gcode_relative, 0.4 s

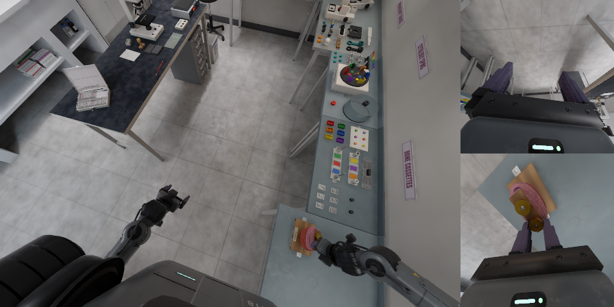R 211 -383 183, 0 0 -100, -41 -91 0, 27. L 230 291 183, 44 5 -90, 19 97 15, 94. Base. Camera 213 18 984, 34 11 -93, 32 -95 0

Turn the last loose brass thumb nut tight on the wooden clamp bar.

T1 G91 G1 X0.7 Y-7.1 Z0.2 A0.2 B0.0 C51.6 S27.2
